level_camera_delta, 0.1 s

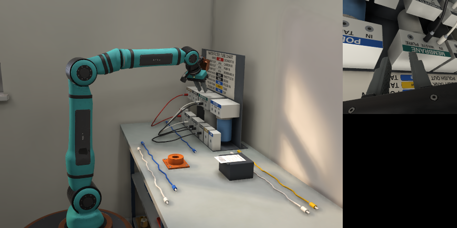R 169 326 1922, 36 84 41, -75 0 66, 29. Camera 623, 0 24 97, 100 0 0

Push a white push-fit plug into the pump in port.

R531496454497476502500
